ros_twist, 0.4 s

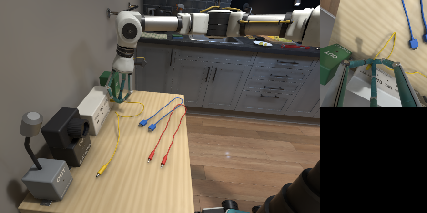R 716 -220 52, 18 1 -98, -13 99 -1, 0, tips 0 -9 198, 2 2 199, -4 3 196. Camera 481 338 445, 9 -81 -58, -99 -15 6

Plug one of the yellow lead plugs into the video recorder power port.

twist: {linear: {x: -0.022, y: 0.002, z: -0.006}, angular: {x: 0.00, y: 0.00, z: 0.00}}
gripper: {position: 0.047}
thumb: {thumb_x: 0.000, thumb_y: 0.000, thumb_z: 0.000}
index: {index_x: 0.000, index_y: 0.000, index_z: 0.000}
middle: {middle_x: 0.000, middle_y: 0.000, middle_z: 0.000}
